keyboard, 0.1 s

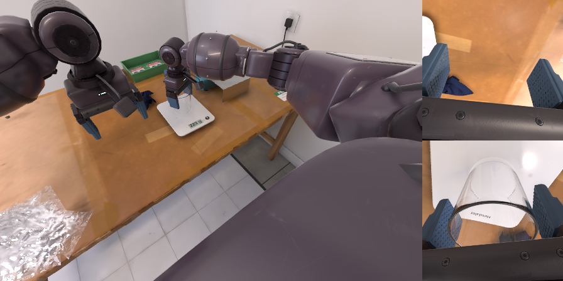R -117 419 550, 0 100 0, -43 0 -90, 88. L -204 267 271, 0 100 0, -81 0 -59, 94. Camera 503, 0 78 62, 100 0 0

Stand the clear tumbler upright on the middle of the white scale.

R> z6
